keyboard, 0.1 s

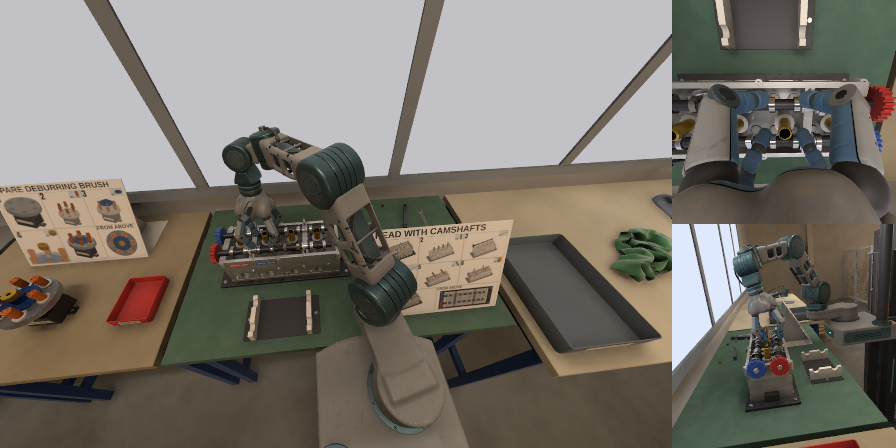R -228 554 431, 0 98 -22, -78 14 62, 59, tips 0 -39 157, 39 0 157, 0 39 157, -39 0 157. Base. Head -6 49. Camera 743, 0 75 66, 100 0 0

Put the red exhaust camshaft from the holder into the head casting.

> a1 r4 i1 x1 thumb 0 2 0 index -2 0 0 middle 0 -1 0 ring 2 0 0
